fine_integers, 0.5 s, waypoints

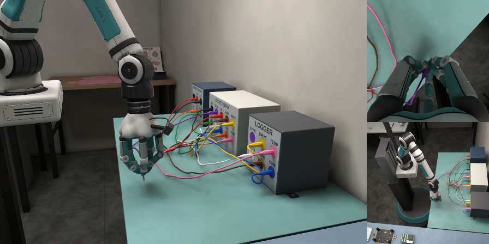R 355 -326 60, -1 -10 -99, -91 41 -3, 7, tips 0 -10 143, 11 -4 143, 6 8 142, -6 13 144, -12 -7 144. Base. Camera 217 -1003 393, 33 90 -29, 94 -35 -1
35490,-32597,5996,16741,-25789,1224,656,0,-973,14265,1139,-414,14308,582,787,14244,-590,1305,14356,-1201,-683,14420,0,0,0

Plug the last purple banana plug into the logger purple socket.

38897,-32447,9574,19967,-23098,3757,450,0,519,13270,-1259,385,12408,-816,-1111,12545,504,-1089,12559,1299,715,12319,12,2,-1
